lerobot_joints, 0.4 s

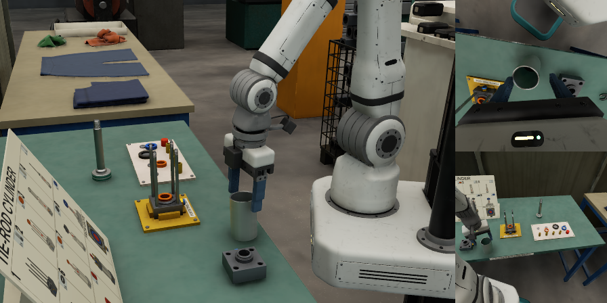R joints -33 0 143 -6 36 -2, 313 146 99, 5 -4 -100, -64 77 -7, 74. Torso joints 474. Base. Camera 229 1040 573, 12 -91 -39, -99 -14 1
{"j1.pos": -32.5, "j2.pos": 0.0, "j3.pos": 143.0, "j4.pos": -6.1, "j5.pos": 36.1, "j6.pos": -2.4, "grip.pos": 67, "t1.pos": 473.8, "forward.pos": 0.0, "left.pos": 0.0, "turn_left.pos": 0.0}

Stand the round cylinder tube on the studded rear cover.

{"j1.pos": -30.4, "j2.pos": 0.7, "j3.pos": 143.3, "j4.pos": 1.0, "j5.pos": 36.0, "j6.pos": -10.6, "grip.pos": 66, "t1.pos": 472.2, "forward.pos": 0.0, "left.pos": 0.0, "turn_left.pos": 0.0}
